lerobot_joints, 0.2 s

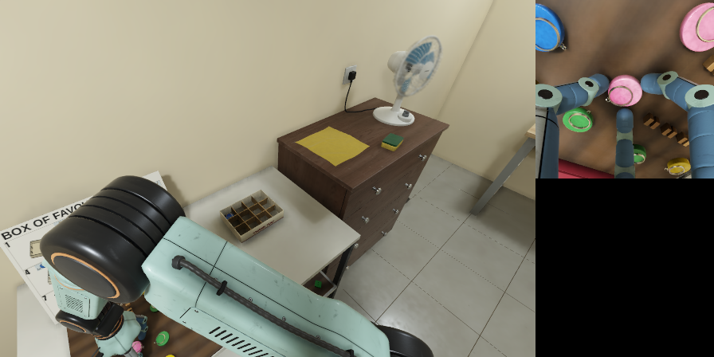R joints -37 50 98 -5 29 35, 407 316 25, -1 0 -100, 99 11 -1, 36, tips 0 -26 147, 23 13 146, -23 13 146. Torso joints 318. Base. Camera 36 159 779, 61 -46 -65, -60 -80 0
{"j1.pos": -36.8, "j2.pos": 49.7, "j3.pos": 97.9, "j4.pos": -5.0, "j5.pos": 29.5, "j6.pos": 34.9, "grip.pos": 26, "thumb_x.pos": 0.0, "thumb_y.pos": -25.8, "thumb_z.pos": 146.7, "index_x.pos": 22.7, "index_y.pos": 13.0, "index_z.pos": 146.5, "middle_x.pos": -22.9, "middle_y.pos": 13.3, "middle_z.pos": 146.5, "t1.pos": 318.0, "forward.pos": 0.0, "left.pos": 0.0, "turn_left.pos": 0.0}

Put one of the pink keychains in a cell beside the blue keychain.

{"j1.pos": -36.8, "j2.pos": 50.2, "j3.pos": 97.7, "j4.pos": -5.0, "j5.pos": 29.1, "j6.pos": 34.9, "grip.pos": 20, "thumb_x.pos": 0.0, "thumb_y.pos": -20.8, "thumb_z.pos": 146.7, "index_x.pos": 18.7, "index_y.pos": 11.0, "index_z.pos": 146.5, "middle_x.pos": -18.9, "middle_y.pos": 11.3, "middle_z.pos": 146.5, "t1.pos": 318.0, "forward.pos": -0.2, "left.pos": 0.2, "turn_left.pos": 0.0}
